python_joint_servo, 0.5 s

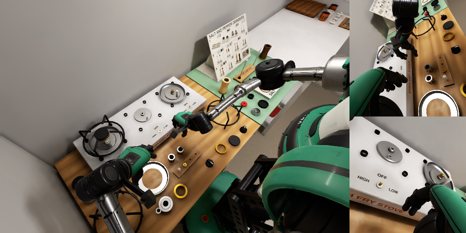R joints 58 9 -93 89 20 -90 103, 426 69 108, 2 0 -100, 96 -27 2, 43, tips 15 18 125, 24 75 125, 6 75 125, -10 41 66, -21 39 60. L joints -10 53 18 115 89 -88 -54, 346 324 244, 0 0 -100, -35 94 0, 96, tips 15 12 123, 21 -106 124, 4 -106 125, -13 -107 122, -28 -104 102. Torso joints 414. Base. Camera 157 390 790, 40 -43 -81, -71 -71 2
right.servo_j([1.011, 0.149, -1.627, 1.558, 0.352, -1.563, 1.790])
right.gripper.move(0.043)
right.move_thumb(0.015, 0.018, 0.125)
right.move_index(0.024, 0.075, 0.125)
right.move_middle(0.006, 0.075, 0.125)
right.move_ring(-0.010, 0.041, 0.066)
right.move_little(-0.021, 0.039, 0.060)
left.servo_j([-0.177, 0.925, 0.318, 2.015, 1.552, -1.531, -0.949])
left.gripper.move(0.096)
left.move_thumb(0.015, 0.012, 0.123)
left.move_index(0.021, -0.106, 0.124)
left.move_middle(0.004, -0.106, 0.125)
left.move_ring(-0.013, -0.107, 0.122)
left.move_little(-0.028, -0.104, 0.102)
torso.move(0.414)
base.move(0.000, 0.000, 0.000)

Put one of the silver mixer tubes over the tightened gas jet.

right.servo_j([0.910, -0.016, -1.668, 1.428, 0.300, -1.629, 1.910])
right.gripper.move(0.041)
right.move_thumb(0.015, 0.019, 0.124)
right.move_index(0.023, 0.075, 0.125)
right.move_ring(-0.010, 0.040, 0.066)
right.move_little(-0.021, 0.040, 0.060)
left.servo_j([-0.176, 0.926, 0.316, 2.016, 1.552, -1.531, -0.948])
